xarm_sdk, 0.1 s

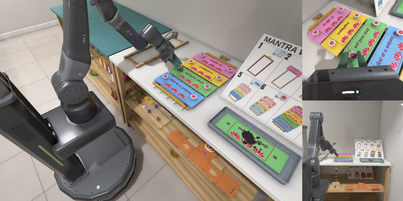R 568 -161 53, 44 -55 -71, -79 -62 0, 28. Base. Camera 5 -586 551, 43 49 -75, 76 -65 1
arm.set_servo_cartesian([568.4, -161.3, 52.5, -179.8, -45.0, -51.9])
arm.set_gripper_position(219)
base.move(0.0, 0.0, 0.0)

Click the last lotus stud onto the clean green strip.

arm.set_servo_cartesian([568.1, -160.8, 49.8, -179.9, -44.9, -51.8])
arm.set_gripper_position(0)
base.move(0.0, -0.1, 0.0)
